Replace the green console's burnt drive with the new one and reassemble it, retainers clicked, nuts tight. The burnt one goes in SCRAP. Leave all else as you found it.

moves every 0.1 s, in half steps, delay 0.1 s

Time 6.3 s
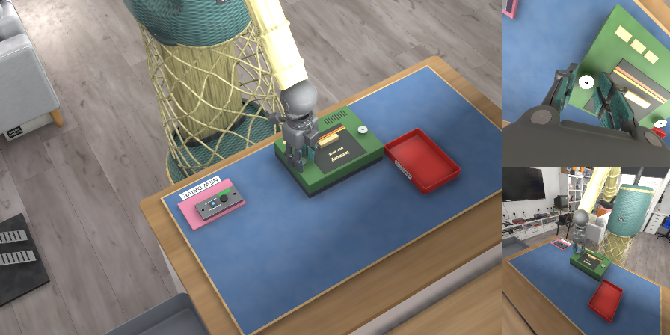C551 R513830520500600500571500570037e470682587

hold
hold
hold
hold
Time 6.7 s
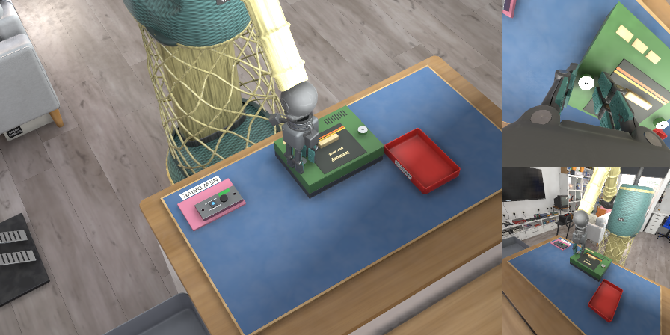C551 R513830520500600500571500570037e471682587

R500500500500500500477
hold
hold
hold
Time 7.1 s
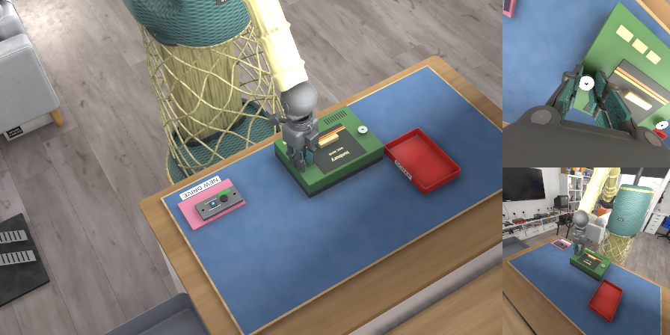C551 R513830520500600500572500570022e471682587

R498498500500492500500
R500498500500450500492
R500498502500406500500
R500498502502386500500e434496444
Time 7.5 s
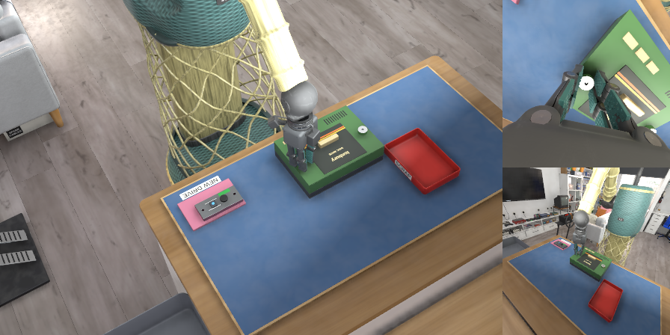C551 R513830520500600500542501591022e466681584

R500498502502382500500
R500498502502380498500e425506437
R502498502504382498500
R502498502504382498500e425516435
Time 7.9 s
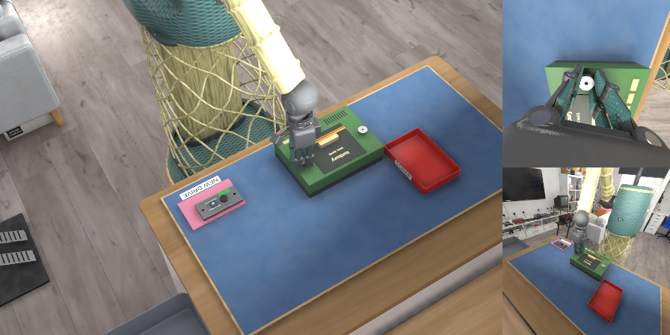C551 R513830520500600499456500590021e452682571

R502498504504382500500e423522435
R502498504502382500500
R502498504504382498500
R502498504504382498500e428538440
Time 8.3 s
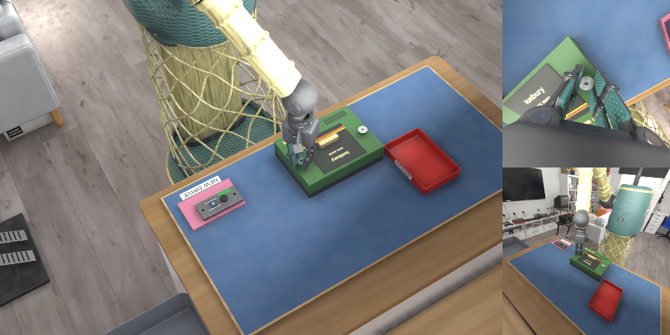C551 R513830520499600499403500522021e437687559

R502498504504382498500
R504498504502382498500e434544444
R504498504502382498500
R504496504504382498500e441550453
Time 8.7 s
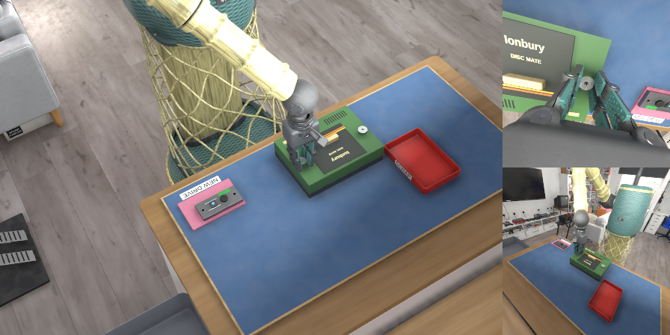C551 R513830520499600499421499438021e425695548

R504496504504382498500
R504496504502384498500e450550460
R504496504502388498500
R504496504504390498500e461546469
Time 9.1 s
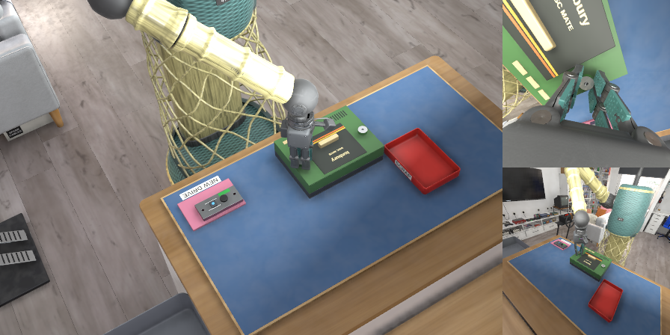C551 R513830520499600499496499400021e415705540

R505496507504390498500
R505496507502392498500e469544474
R505496507502394498500
R505496507502392498500e474542479
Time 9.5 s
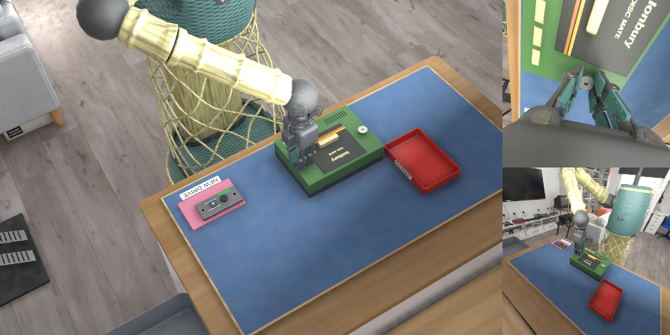C551 R512830520499600499570500428021e409714535

R505494507504392498500
R505494507504392498500
R505494507502392498500e481532486
R505494507502394498500
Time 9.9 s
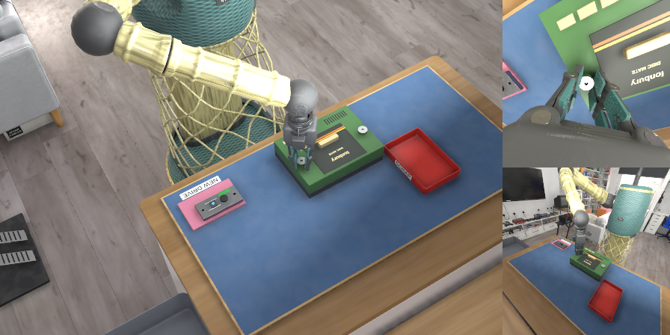C551 R512830520499600499600501502021e404721531

R505494507502396498504e485532488
R505494507502396498500
R505494507502396498500e487528490
R505494507502396498500
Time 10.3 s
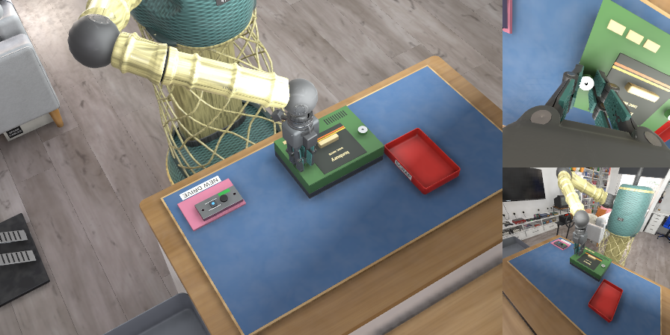C551 R512830520499600499570501571021e401727529

R505494507502420498500e493520493
R505494507502462500500
hold
hold
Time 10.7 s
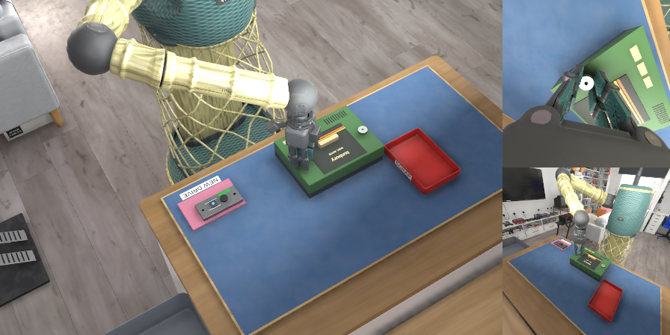C551 R512830520499600499540501592021e400730528

R502498502500500500500
hold
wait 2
R500500500500500500500
hold
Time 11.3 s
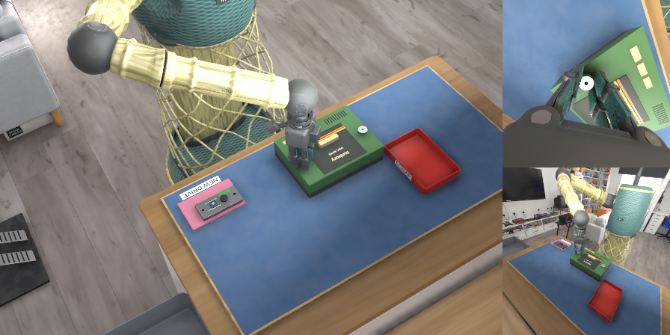C551 R512830520499600499539501592021e400730528

hold
hold
R502500502500502500514
R504496502500506500500
R506494505502514498500
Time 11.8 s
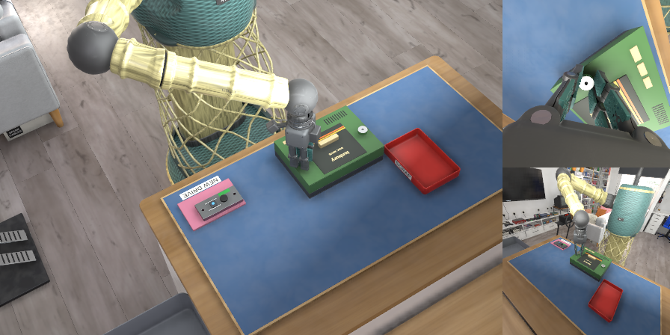C551 R512830520499600499540501592026e401729528

R504496504502548498500e506492503
R500498502500584500500
R500500502500602502500e511478507
R502500502500604502500
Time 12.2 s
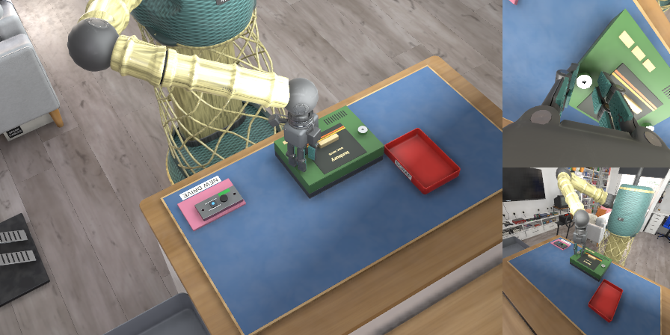C551 R513829520500600500575500566035e402726530

R500500500500604500500e513474510
R500498500498606500500
R498500502498606502500e515472512
R500498500500606502500
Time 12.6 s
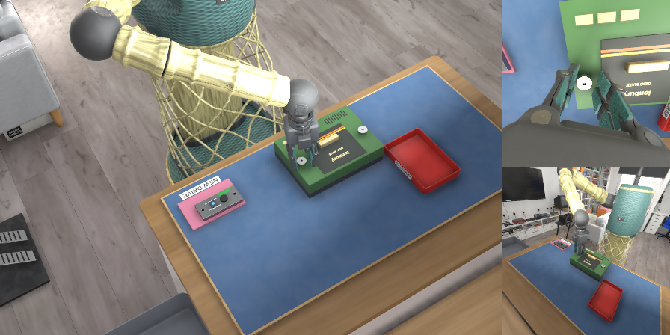C551 R513829520500600500600500492035e405720532

R502500500500608500500
R500500500498608500500e520466516
R500500502500608500500
R500500500500608500500e524466519
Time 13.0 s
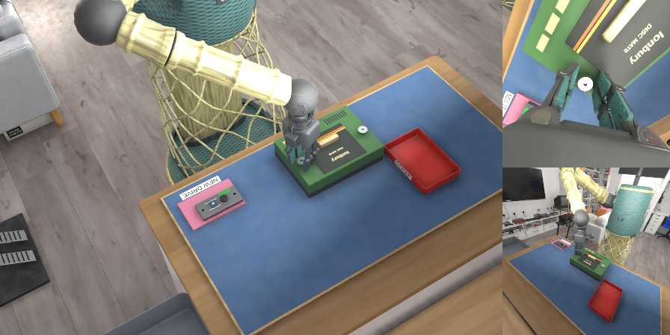C551 R513830520500600500563500423035e409712536

R500500500500606502500
R500498502500608502500e531460526
R500498500498612502500
R500498500498612500500e537458530
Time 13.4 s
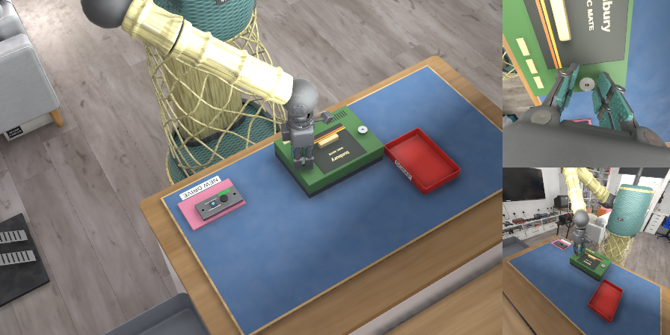C551 R513830520500600500487500401035e416703542

R502500500500612500500
R500502500500614502500e544460535
R500500500500616502500
R500498502500618500500
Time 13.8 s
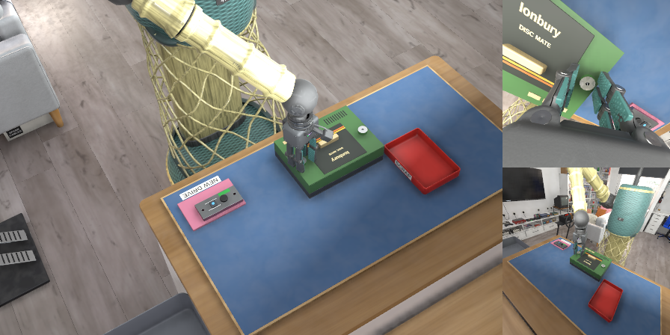C551 R513830520500600500417500445035e426694549

R500496500498618500500e557458549
R500498500498618502500
R500502500500618502500e563468549
R500500500500618500500
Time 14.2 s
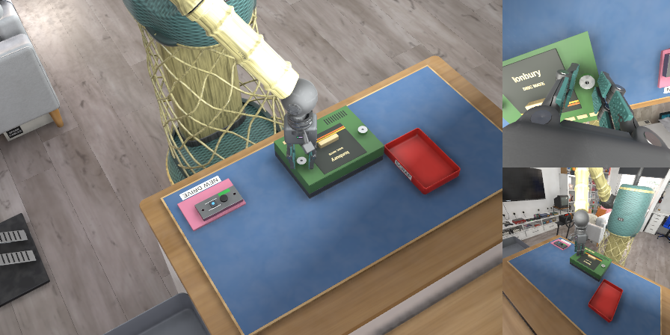C551 R513830520500600500405500530035e439686560

R498500500500616500500e564476554
R500498500498616502500e566480556
R500498500498618502500
R500500500500618502500
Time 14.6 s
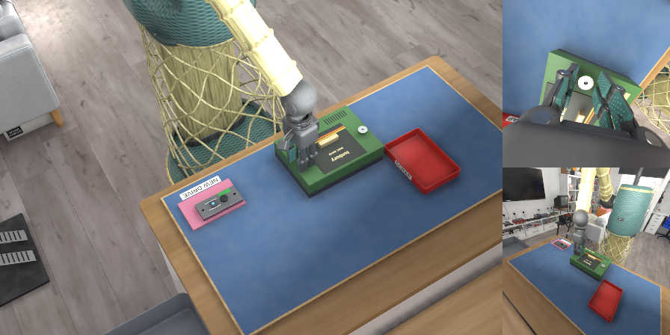C551 R513830520500600500463500593035e453682572

R500500500500618500500e566496556
R500500500498618500500
R500500500498616502500e566504556
R502500500500586502500
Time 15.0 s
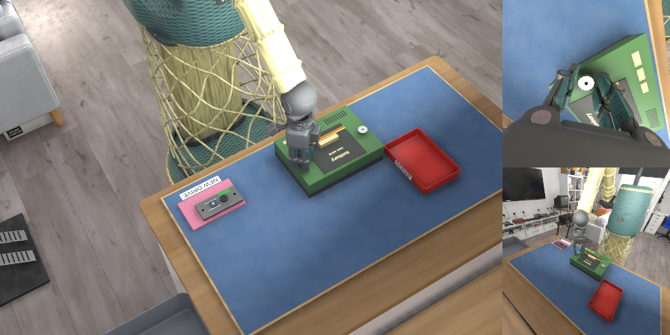C551 R513830520500600500549500587035e467681585

R500500500500540500500
hold
hold
hold
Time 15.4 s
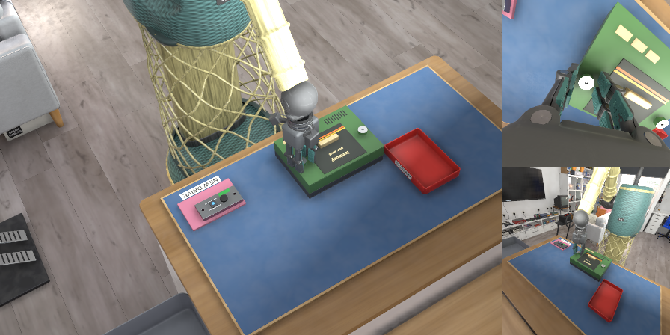C551 R513830520500600500572500570035e470682587

hold
R502500502
R502500502
hold
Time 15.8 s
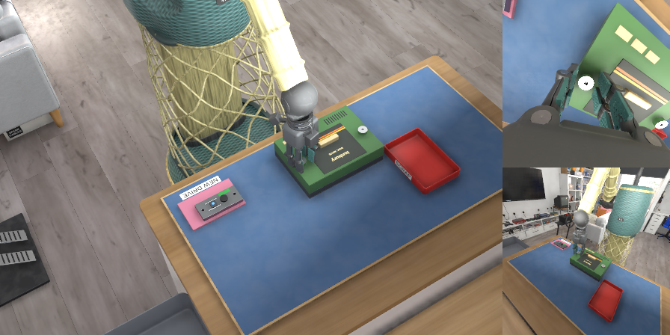C551 R513830520500600500572500570035e470682587

hold
hold
hold
R500498500500500500480
hold
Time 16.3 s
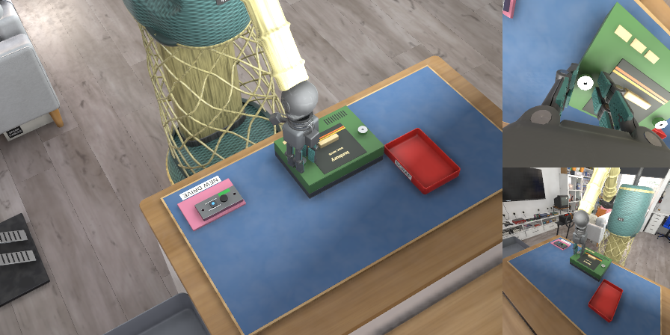C551 R513830520500600500571500570035e470682587

hold
R502500502
R502500502500488500500
R502500502500446500500
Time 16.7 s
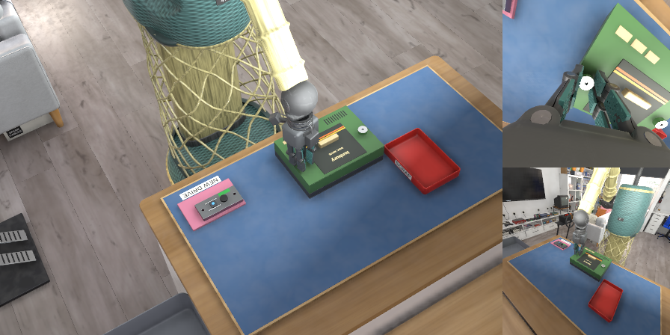C551 R513830520500600500571500571021e470682587

R502500502500404500493
R502500502502384500500e432496442
R502500504502380498500
R502500504504380498500
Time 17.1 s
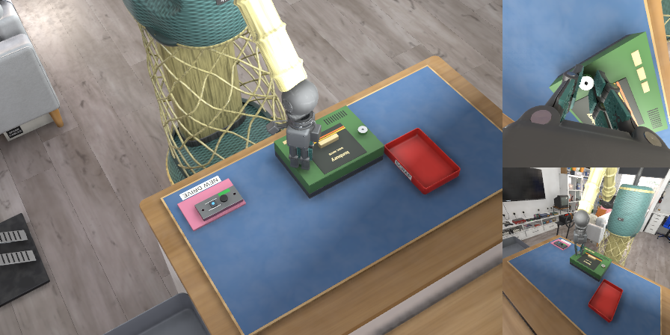C551 R513830520499600499509501600021e458681577

R502500504504380498500e423514435
R504500504504380498500
R504500504504380498500e421524433
R504500504504380498500
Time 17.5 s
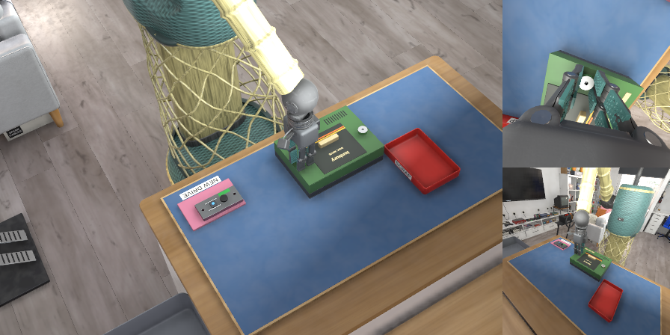C551 R513830520499600499428500569021e444684565

R504498504504380498504e425536437
R504498504504380498500
R504498504504380498500e430544442
R503498506504382498500
